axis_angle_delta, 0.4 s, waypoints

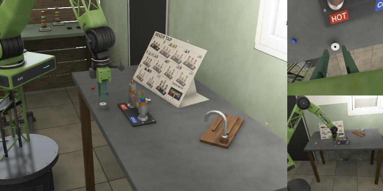R 754 -208 47, 0 0 -100, 71 -70 0, 37. Base. Camera 1435 -1300 616, -38 83 -40, 91 42 0

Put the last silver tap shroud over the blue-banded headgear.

position: 0.0 0.0 -3.7
base: 0.0 0.0 0.0
